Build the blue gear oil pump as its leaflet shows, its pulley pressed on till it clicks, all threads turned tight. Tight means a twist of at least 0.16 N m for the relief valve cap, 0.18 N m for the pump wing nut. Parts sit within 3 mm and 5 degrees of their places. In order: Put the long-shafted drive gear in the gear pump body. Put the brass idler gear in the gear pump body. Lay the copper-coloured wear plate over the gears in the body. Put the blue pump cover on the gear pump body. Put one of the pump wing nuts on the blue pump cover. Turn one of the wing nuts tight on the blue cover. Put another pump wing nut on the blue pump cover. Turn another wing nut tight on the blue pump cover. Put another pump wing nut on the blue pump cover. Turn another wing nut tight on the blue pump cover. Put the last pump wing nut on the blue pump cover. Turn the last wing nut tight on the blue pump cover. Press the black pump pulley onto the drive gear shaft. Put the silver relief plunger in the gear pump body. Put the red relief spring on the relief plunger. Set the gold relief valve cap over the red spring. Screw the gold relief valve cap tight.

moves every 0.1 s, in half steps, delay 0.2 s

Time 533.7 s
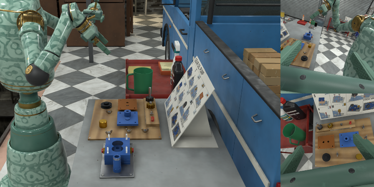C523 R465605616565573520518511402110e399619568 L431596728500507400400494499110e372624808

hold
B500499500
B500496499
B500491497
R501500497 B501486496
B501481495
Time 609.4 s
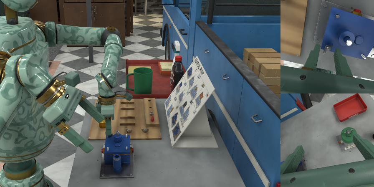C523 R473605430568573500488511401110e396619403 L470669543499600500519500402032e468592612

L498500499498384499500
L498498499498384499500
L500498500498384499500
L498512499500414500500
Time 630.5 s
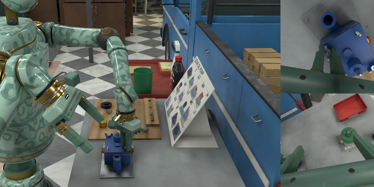C523 R473605430568573500488511401110e396619403 L488674520499600499435500576013e469586582

L501500503502524501500
hold
hold
L501500503501500498529
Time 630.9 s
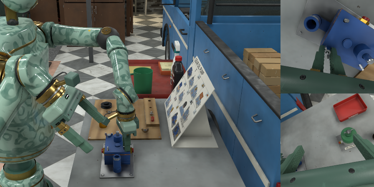C523 R473605430568573500488511401110e396619403 L488674520499600500470500595013e469585581

hold
hold
hold
L498498499500492500500
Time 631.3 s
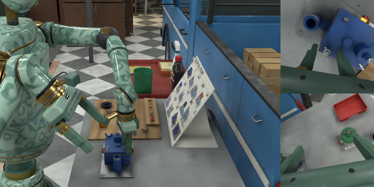C523 R474605430568573500488511401110e396619403 L488674520500600500470500595042e469585581

L500498500498450499500
L500498500498408499500
L500500500498388499500
L498500499496382499500
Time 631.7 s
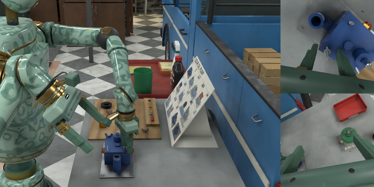C523 R474605430568573500488511401110e396619403 L488674520500600500448500585042e469585581

L498500499496382499500
L499500502496382499500
L499500502496382499500
L500498500498384499500
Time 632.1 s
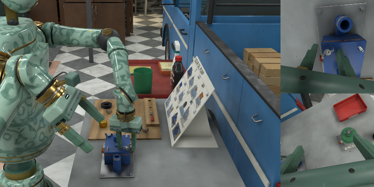C523 R474605430568573500488511401110e396619403 L488674520500600499401500515042e469586582

L498498499498384499500
L498500499496382499500
L497500501496382499500
L500500500498382499500
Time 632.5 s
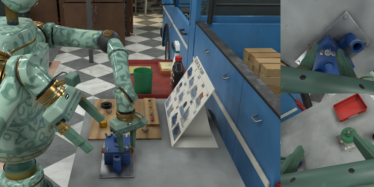C523 R474605430568573500488511401110e396619403 L488674520501600499425500434042e470588583

L500500500498382499500
L498500499498384499500
L499498502498382499500
L500498500497382497500
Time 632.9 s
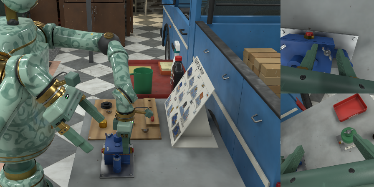C523 R474605430568573500488511401110e396619403 L488674520501600500502500400042e470591584

L499500502498384499500
L498500499498392499500
L498500499498430499500
L498500499498474499460
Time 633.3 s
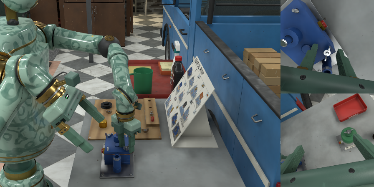C523 R474605430568573500488511401110e396619403 L488674521501600501577500436042e469595585

L499500502500496500460
L500498500500500500469
L500498500
L500498500500510500500
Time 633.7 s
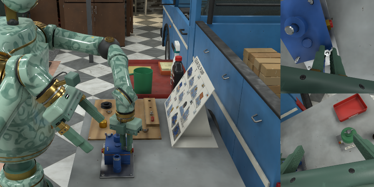C523 R474605430568573500488511401110e396619403 L488674520501600500589500454013e469596586

L500498500502550501500
L500498500502594501500
L500498500503616499500
L500498500503620499500
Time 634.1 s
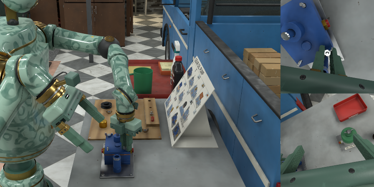C523 R474605430568573500488511401110e396619403 L488674520500600500575500434013e469596585

L499498502504620501500
L499498502504620501500
L499498502504620499500
L499498502503622499500
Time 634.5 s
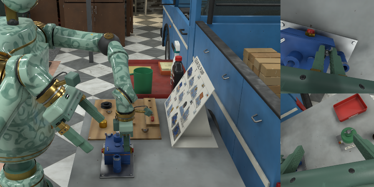C523 R474605430568573500488511401110e396619403 L488674520501600499496499400013e470592584

L499498502504620501500
L499498502504620501500
L501498503504620499500
L501498503504620499500
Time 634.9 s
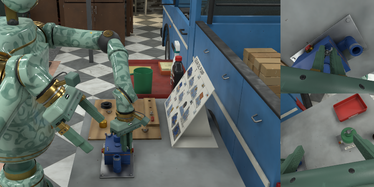C523 R474605430568573500488511401110e396619403 L488674520500600499419499441013e470589583

L501498504504620499500
L501498504504620499500
L501498504504620499500
L501498504504620499500
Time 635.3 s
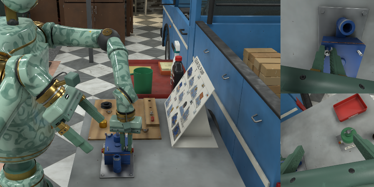C523 R474605430568573500488511401110e396619403 L488675520499600499403500526013e469587582

L503498503504620501500
L503498503504622501500
L503498503504622499500
L503498503503612499529
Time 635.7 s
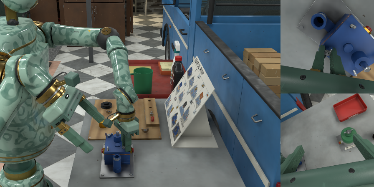C523 R473605430568573500488511401110e396619403 L488675520499600499459500591013e469585581

L503498503503570499500
L499500502502526501500
hold
L500500500500492500500
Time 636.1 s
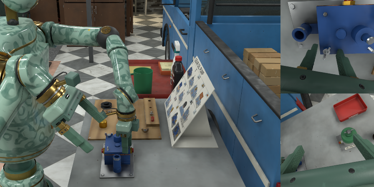C523 R474605430568573500488511401110e396619403 L488674520499600500523500597042e469584580

L500500500500452500500
L499500502498410499500
L497498501498388499500
L498498499496384499500
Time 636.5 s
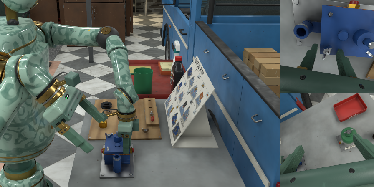C523 R474605430568573500488511401110e396619403 L488675520499600500500500600042e469584580

L500500500497386497500
L500500500498386499500
L500498500498386499500
L500498500496386499500e502512507
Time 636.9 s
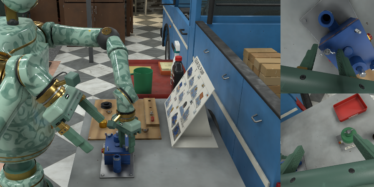C523 R474605430568573500488511401110e396619403 L488675520500600499425500566042e469585581

L498500499496384499500
L498500499498384499500
L500500500498386499500
L500500500498386499500
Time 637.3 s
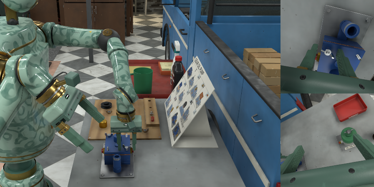C523 R474605430568573500488511401110e396619403 L488675520500600499401500487042e469587582

L499500502497386497500
L497498501497386497500
L498498499498384499500
L500500500498384499500
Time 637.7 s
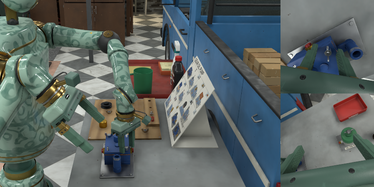C523 R474605430568573500488511401110e396619403 L488675520501600499444500417042e469589584

L500500500498386499500
L499498502496386499500
L498498499496386499500
L497500501498384499500
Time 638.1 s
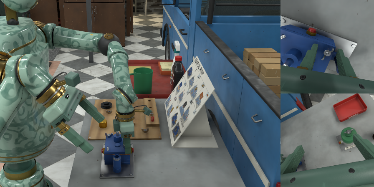C523 R474605430568573500488511401110e396619403 L488675520501600500526500403042e469592584

L498500499498384499500
L498500499498384499500
L500500500498386499500
L499500502498394499500
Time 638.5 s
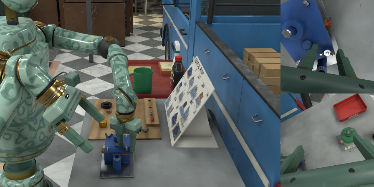C523 R474605430568573500488511401110e396619403 L488675520501600501590500457042e469596585

L500500500498434499500
L498500499498476499460
L500498500500496500460
L499498502500500500469
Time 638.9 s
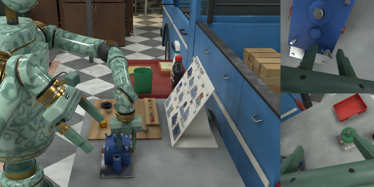C523 R474605430568573500488511401110e396619403 L488675520500600501599500516042e469599586

L500498500
hold
hold
L500498500502546501500
L500498500502592501500
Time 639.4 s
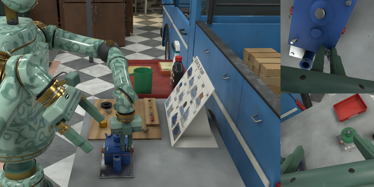C523 R474605430568573500488511401110e396619403 L488675520500600501599500517013e469600586

L500498500503610499500
L502498501503610499500
L502498501504610499500
L502498501504610499500
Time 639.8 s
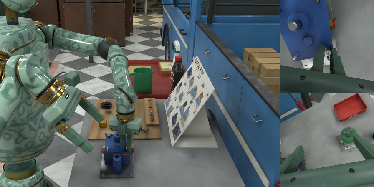C523 R474605430568573500488511401110e396619403 L488675520500600500589500455013e469597586

L502498501503610499500
L502498501502610501500
L502498501504610501500
L502498501504610499500
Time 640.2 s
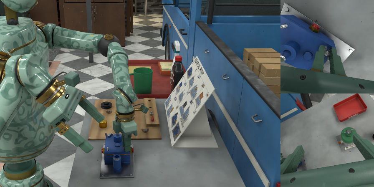C523 R473605430568573500488511401110e396619403 L488675520501600500529499404013e469593585

L501498503503610499500
L501498503503610499500
L501498503504608499500
L501498503504610499500
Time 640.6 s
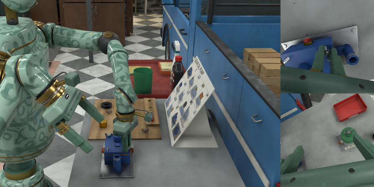C523 R473605430568573500488511401110e396619403 L488675520500600499450499414013e469590584

L501498503504610499500
L501498503504610499500
L501498503504610499500
L501498503504610499500
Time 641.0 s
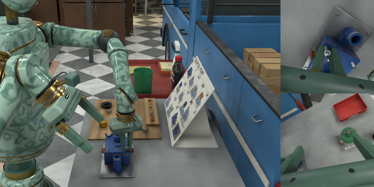C523 R473605430568573500488511401110e396619403 L488675520500600499403499477013e469588583

L501498503503610499500
L501498503503610499500
L501498503504610499500
L501498503504606499500
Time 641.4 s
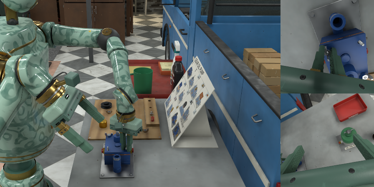C523 R473605430568573500488511401110e396619403 L488675520499600499417500556013e469586581

L501498503504586499500
L501498503503564499500
L501498503502554501500
L501498503502550501500
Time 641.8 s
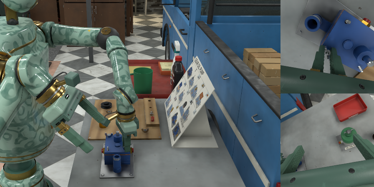C523 R474605430568573500488511401110e396619403 L488675520499600500471500596013e469585580

L501498503502538501500
L501498503501526498500
L501498503501520498500
L501498503502520501500
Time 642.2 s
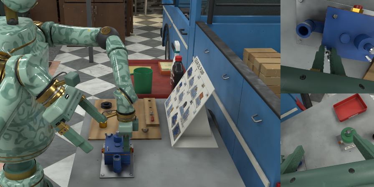C523 R473605430568573500488511401110e396619403 L488675520499600500502500600013e469584580

L501498503502520501500
L501498503500518500500
L500500500500496500500
hold
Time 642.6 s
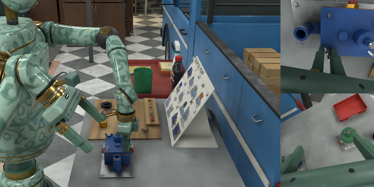C523 R473605430568573500488511401110e396619403 L488675520499600500515500599013e469584580

hold
hold
hold
L499500502500500500515
hold
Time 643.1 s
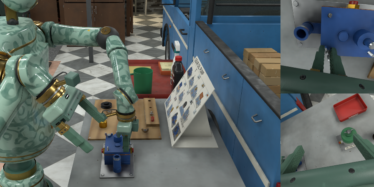C523 R474605430568573500488511401110e396619403 L488675520499600500512500599013e469584580

hold
hold
L498496499
L498488499
L500476500500494500500
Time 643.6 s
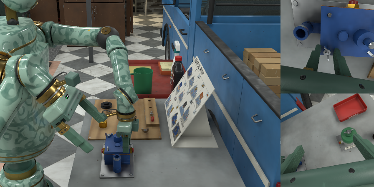C523 R474605430568573500488511401110e396619403 L488675520499600500512500599028e469584580

L502462501497478497500
L503448505494456494500
L507438517489432490500
L513436532485414489503
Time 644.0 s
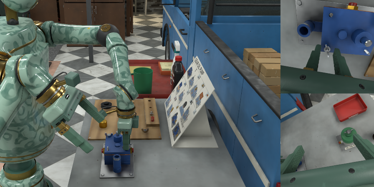C523 R474605430568573500488511401110e396619403 L488670520500600499505501600028e469581581

L520448555482406490500
L526466576482406492500
L530482588483404494500
L530494590484404499500
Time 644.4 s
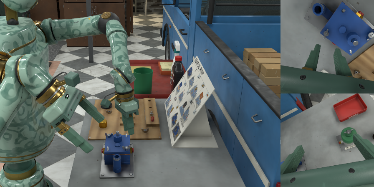C523 R473605430568573500488511401110e396619403 L491658527510599493450511586031e469571593

L529500591485406501500
L527500591486406504504
L529500593486406504500
L527502593486406504500
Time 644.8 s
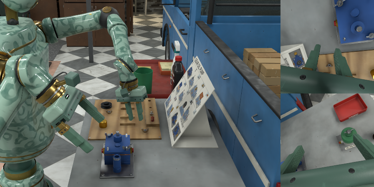C523 R474605430568573500488511401110e396619403 L497656546518598491407520531031e467570612

L525508590486406504500
L525520584486406504500
L521544570487406506500
L513564550488406511500
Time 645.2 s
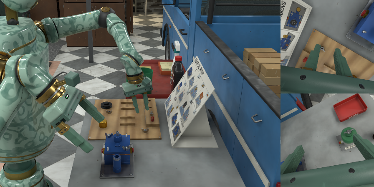C523 R474605430568573500488511401110e396619403 L503656565519598494409515461031e463574627

L506570527489406513500
L499566510491406514500
L495556503493406515500e508544482
L496546501495410515500e506536481
